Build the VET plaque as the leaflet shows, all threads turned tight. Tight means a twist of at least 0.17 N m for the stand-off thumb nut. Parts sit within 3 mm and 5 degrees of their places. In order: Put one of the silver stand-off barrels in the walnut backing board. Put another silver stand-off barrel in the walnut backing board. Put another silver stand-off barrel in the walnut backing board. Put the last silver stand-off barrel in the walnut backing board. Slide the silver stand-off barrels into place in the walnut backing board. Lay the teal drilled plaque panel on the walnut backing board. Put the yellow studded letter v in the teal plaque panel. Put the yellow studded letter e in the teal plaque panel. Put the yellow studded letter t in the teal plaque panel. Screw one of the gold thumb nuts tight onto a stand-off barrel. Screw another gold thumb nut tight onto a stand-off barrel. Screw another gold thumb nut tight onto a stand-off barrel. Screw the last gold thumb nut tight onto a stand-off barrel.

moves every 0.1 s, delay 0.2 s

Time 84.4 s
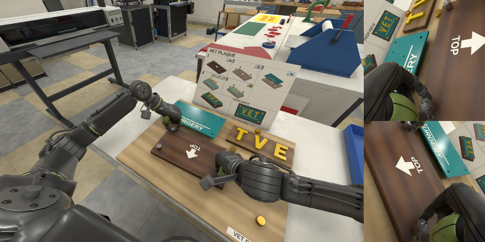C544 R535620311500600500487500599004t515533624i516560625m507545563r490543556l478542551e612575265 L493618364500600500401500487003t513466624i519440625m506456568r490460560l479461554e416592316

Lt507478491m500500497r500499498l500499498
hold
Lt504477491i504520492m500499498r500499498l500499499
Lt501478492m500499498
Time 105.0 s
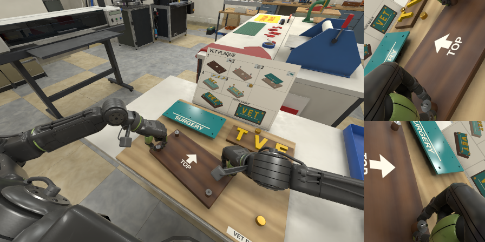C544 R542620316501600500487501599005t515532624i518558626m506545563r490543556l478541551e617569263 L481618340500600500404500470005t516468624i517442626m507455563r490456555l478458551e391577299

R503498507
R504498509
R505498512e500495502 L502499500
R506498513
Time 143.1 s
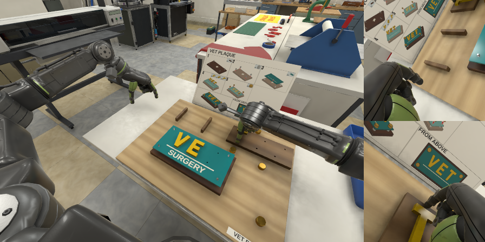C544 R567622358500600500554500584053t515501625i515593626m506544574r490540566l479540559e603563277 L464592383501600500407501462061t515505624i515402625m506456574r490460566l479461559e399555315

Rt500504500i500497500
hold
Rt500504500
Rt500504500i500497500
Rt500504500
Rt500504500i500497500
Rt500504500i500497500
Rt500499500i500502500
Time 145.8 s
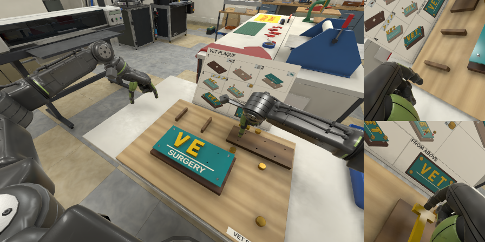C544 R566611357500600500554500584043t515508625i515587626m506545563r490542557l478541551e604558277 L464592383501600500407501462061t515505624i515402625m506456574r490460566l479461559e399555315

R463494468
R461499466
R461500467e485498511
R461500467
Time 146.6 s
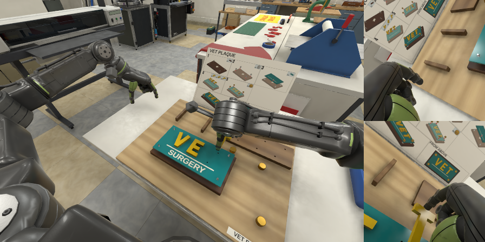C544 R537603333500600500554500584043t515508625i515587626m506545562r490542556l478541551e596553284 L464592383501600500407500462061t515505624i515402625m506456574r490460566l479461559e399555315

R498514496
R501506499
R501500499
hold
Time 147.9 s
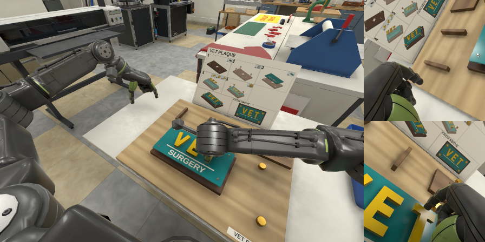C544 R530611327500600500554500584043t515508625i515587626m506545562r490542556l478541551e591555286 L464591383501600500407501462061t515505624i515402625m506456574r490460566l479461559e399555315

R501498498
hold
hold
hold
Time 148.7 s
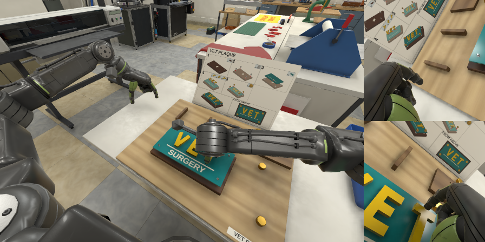C544 R530611327500600500554500584043t515508625i515587625m506545562r490542556l478541551e591555286 L464591383501600500407501462061t515505624i515402625m506456574r490460566l479461559e400555315

R500501500
R501501500
R502500500
R503500499
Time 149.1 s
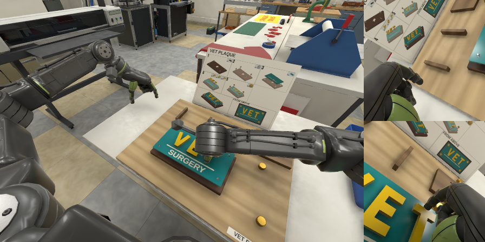C544 R530612328500600499554500584043t515508625i515587625m506545562r490542556l478541551e590555286 L464591383501600500407501462061t515505624i515402625m506456574r490460566l479461559e400555315

R503500498
R503500498
R502500498
R501501497
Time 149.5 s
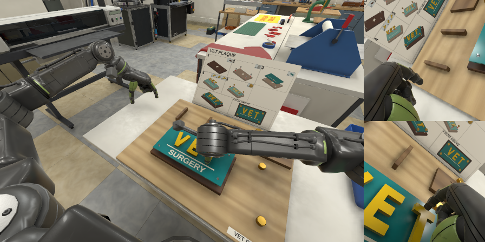C544 R530612327500600499554501584044t515508625i515587625m506545562r490542556l478541551e591555286 L464591383501600500407501462061t515505624i515402625m506456574r490460566l479461559e400555316

R500501497
R499500497
R498500497
R498500498
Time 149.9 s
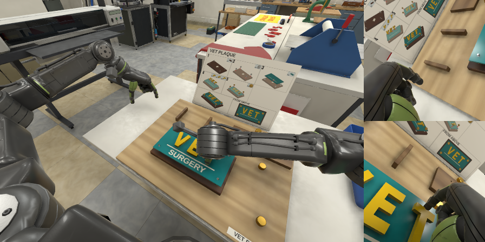C544 R530613327500600500554500584043t515508625i515587625m506545562r490542556l478541551e591556286 L464591383501600500407501462061t515505624i515402625m506456574r490460566l479461559e400555315

R498500499
R498500500
R499500501
R500500502
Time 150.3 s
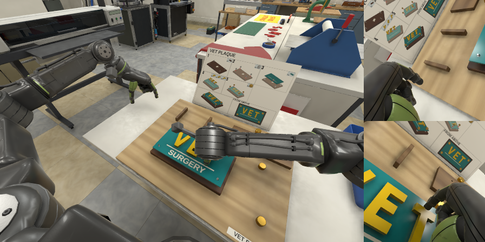C544 R529614327500600500554500584043t515508625i515587625m506545562r490542556l478541551e590556286 L464591383501600500407501462061t515505624i515402625m506456574r490460566l479461559e399555315

R501501501
R502501500
R503500500
R503500499
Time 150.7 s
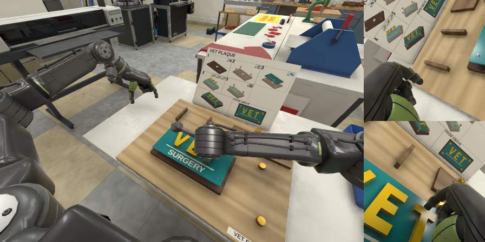C544 R529614328500600500554500584043t515508625i515587625m506545562r490542556l478541551e590557287 L464591383501600500407501462061t515505624i515402625m506456574r490460566l479461559e399555315

R502500498
R502500497
hold
hold
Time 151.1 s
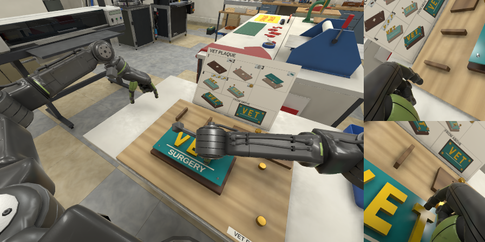C544 R530614328500600500554500584043t515508625i515587625m506545562r490542556l478541551e591557286 L464591383501600500407501462061t515505624i515402625m506456574r490460566l479461559e400555316

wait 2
Rt500509500i500492500
Rt500499500i500499500
Rt500498500i500502500
Rt500496500i500504500
Rt500490500i500510500m500499503r500499502l500499501
Rt500490500i500510500m500498507r500497503l500499504
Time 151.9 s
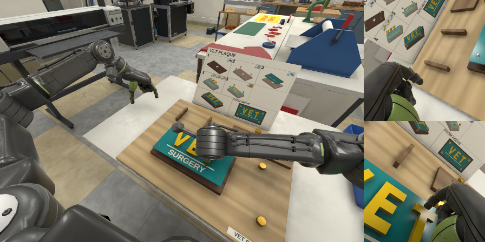C544 R530614327500600500554500584047t516506625i515589625m506545562r490542556l478541551e591557286 L464591383501600500407501462061t515505624i515402625m506456574r490460566l479461559e400555315

Ri500506500m500498507r500499506l500499503
Rm500499507r500499504l501499505
Ri500499500m500500505r500500503l501499504
Rr500500502l501499504
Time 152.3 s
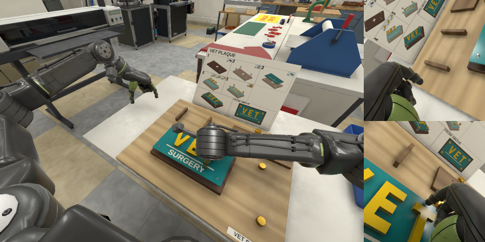C544 R530614327500600500554500584061t515496625i515599625m506543569r490540561l478540555e591557286 L464591383501600500407501462061t515505624i515402625m506456574r490460566l479461559e400555315

Rr500500502l500500502
Rm500500501r500500502
R500496499r500500502l500500501
R500491499r500500502
R500486498
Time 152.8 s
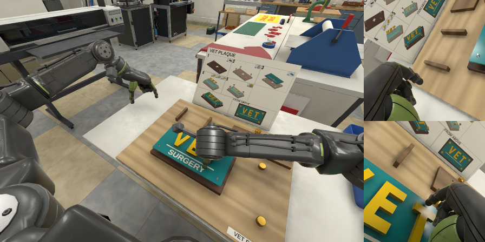C544 R530614327500600500554500584061t515495625i515598625m506543574r490540564l478539559e591557286 L464591383501600500407501462061t515505624i515402625m506456574r490460566l479461559e400555315

R501482498
R501485499
R501492499
hold
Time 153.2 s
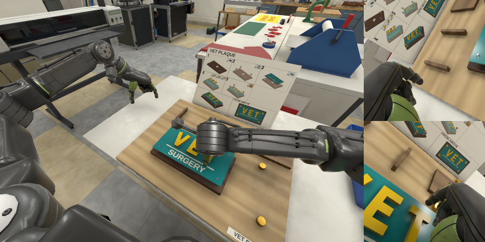C544 R530609327500600500554500584061t515495625i515598625m506543574r490540566l478539560e591554286 L464591383501600500407501462061t515505624i515402625m506456574r490460566l479461559e400555315

hold
hold
R501494499t500511500i500488500 L505500491500502500500t500488500i500513500
R503488500 L509501484500505500500
R507489502500497500500t500510500i500489500 L511501482500505500500t500489500i500512500
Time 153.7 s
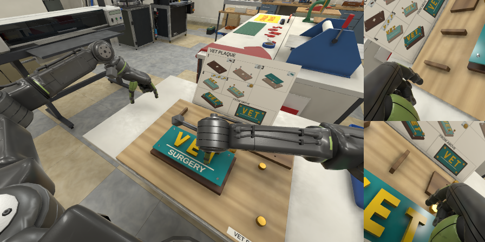C544 R530607327500600500554500584061t515495625i515598625m506543574r490540566l478539560e591553286 L464591383501600500407501462061t515505624i515402625m506456574r490460566l479461559e400555315

R511493503500494500500t500509500i500489500 L511501482500505500500t500490500i500512500
R512496504500490500500t500510500i500488500 L511502482500505500500t500489500i500513500
R512498504500487500500t500509500i500489500 L510502482500505500500t500490500i500512500
R511499504500486500500t500509500i500495500e517495489 L510502482500506500500t500491500i500505500
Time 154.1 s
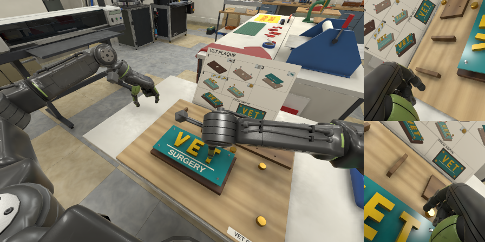C544 R533604329500600499550500587041t516508625i515583626m506543574r490540566l478539560e594551285 L468593376500600500405500469039t515491625i515418625m506456574r490460566l479461559e398555314

R510499504500486500500t500499500i500498500 L511502482500506500500t500501500i500502500
R511498504501487500500t500505499i501492499m500500499r500500499l500500499 L511501482500505500500t501495499i501508499m500500498r500500498l500500499
R511498504501487500500t500500499i500498500m500500501r500501500l501500500 L510501483500505500500t500499500i500502500m500501500r499500500l501500500
R511499504500486500500t500508499i500493499m500500499r500500499l501500499 L510502483500505500500t500492499i500506499m500500499r500500499l500500499
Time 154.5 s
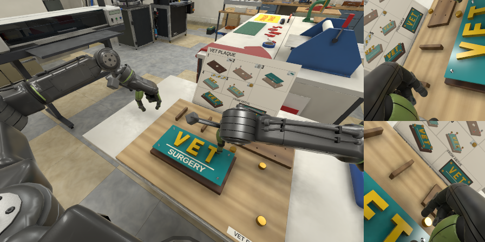C544 R537603331500600499531501595026t515518625i515574626m506543574r490540566l478539560e602549280 L472594369500600500403500478024t515480625i515428625m506456574r490460566l479461559e397556313

R511499504500486501500t499502500i499503500m500500501r500500501l500500501 L511502482500505500500t499498500i499497500m500500501r500500501l500500501
R512499504500486501500 L511502482500505500500
R512499504500486500500 L510502482500506500500
R511499504501486500500 L510502482500506500500t500501500e501497501
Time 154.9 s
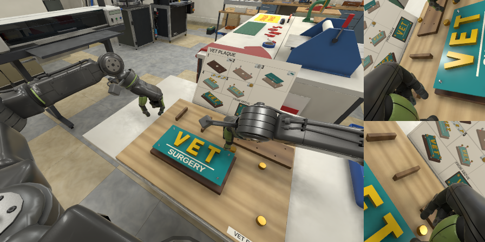C544 R542603333500600499511501599019t515522624i516568625m506543573r490540565l479539559e609550274 L477595362500600500401500485016t515476624i515433625m506457573r490460565l479461559e397556313

R511499504501487500500 L511502482500505500500
R511499504500487500500 L511501482500505500500
R511500503500486500500 L510503482500505500500
R511499504500486500500 L510502483500505500500
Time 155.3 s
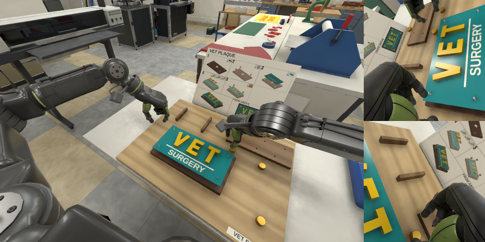C544 R547603336500600500490500599021t515521624i515572625m506543574r490540566l478539560e614551269 L481597355500600500400500493019t515477624i515430625m506457574r490460566l478461560e397556313

R511500504500486500500 L511501482500505500500
R511501504501486500500 L511501482500506500500
R511503503501487500500 L511502482500506500500
R510506503500491500500 L511502482500505500500
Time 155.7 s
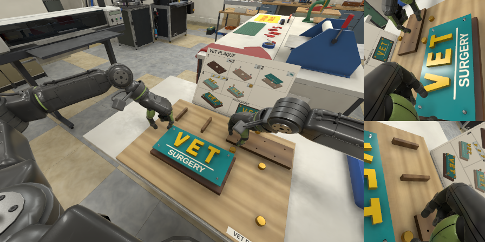C544 R551604338500600499469501595021t515521624i515572625m506543574r490540566l478539560e617552265 L485598347500600500400500501019t515477624i515430625m506457574r490460566l478461560e397557313

R509508503500494500500e502501498 L510502482500505500500
R507511502e501502499 L510502483500505500500
R504513500e500507500 L511502482500505500500e505500505
R502514499 L511501482500505500500
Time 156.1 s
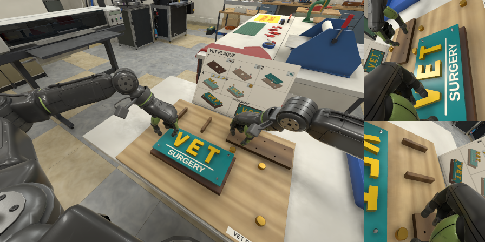C544 R555607340500600500455500589022t515521624i515572625m506543574r490540566l478539560e619553263 L490600340500600500400500510019t515477624i515430625m506457574r490460566l478461560e398558315

R501513500 L511501483500505500500
R501515498 L510503482499506500500
R500512498500500500500 L510502483500505500500
R500507499 L506501489500503500500
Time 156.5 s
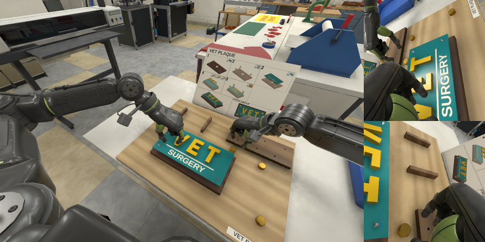C544 R556613341500600500455500589022t515521624i515572625m506543574r490540566l478539560e619556263 L495601333500600500401500517019t515477624i515430625m506457574r490460566l478461560e401558317

R500501499
hold
hold
hold
